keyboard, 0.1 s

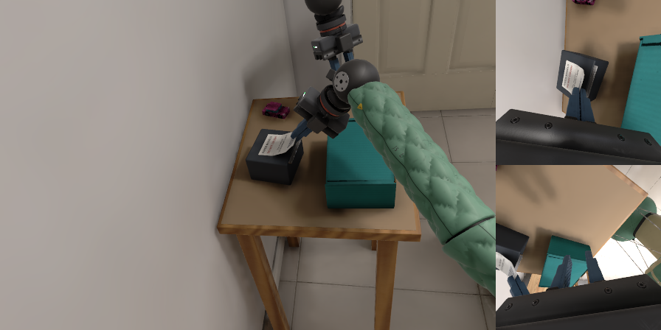R 127 604 865, 17 93 -33, 89 0 45, 26. L -13 633 720, -62 75 24, 69 67 -28, 0. Camera 755, -14 69 70, 98 20 0

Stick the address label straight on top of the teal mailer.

L> r13
